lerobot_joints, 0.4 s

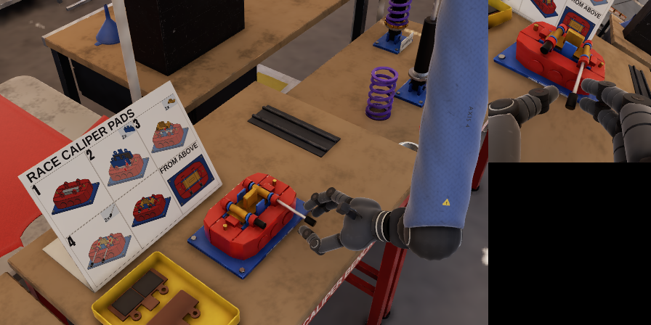R joints 129 -10 -134 137 -74 -46 -60, 675 30 96, 86 6 -51, 28 -89 36, 31, tips 0 -27 177, 15 26 178, -15 26 178. Torso joints 588. Base. Camera 220 689 1000, 52 -52 -68, -72 -69 -2
{"j1.pos": 129.4, "j2.pos": -9.9, "j3.pos": -133.9, "j4.pos": 136.8, "j5.pos": -74.0, "j6.pos": -45.5, "j7.pos": -59.7, "grip.pos": 20, "thumb_x.pos": 0.0, "thumb_y.pos": -27.3, "thumb_z.pos": 176.9, "index_x.pos": 15.2, "index_y.pos": 26.0, "index_z.pos": 178.3, "middle_x.pos": -15.2, "middle_y.pos": 26.0, "middle_z.pos": 178.1, "t1.pos": 588.2, "forward.pos": 0.0, "left.pos": 0.0, "turn_left.pos": 0.0}

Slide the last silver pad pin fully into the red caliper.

{"j1.pos": 128.1, "j2.pos": -11.1, "j3.pos": -135.0, "j4.pos": 136.3, "j5.pos": -74.8, "j6.pos": -46.1, "j7.pos": -58.0, "grip.pos": 20, "thumb_x.pos": 0.0, "thumb_y.pos": -27.6, "thumb_z.pos": 177.1, "index_x.pos": 15.2, "index_y.pos": 26.3, "index_z.pos": 178.1, "middle_x.pos": -15.2, "middle_y.pos": 25.9, "middle_z.pos": 178.1, "t1.pos": 588.3, "forward.pos": -0.1, "left.pos": -0.1, "turn_left.pos": 0.0}
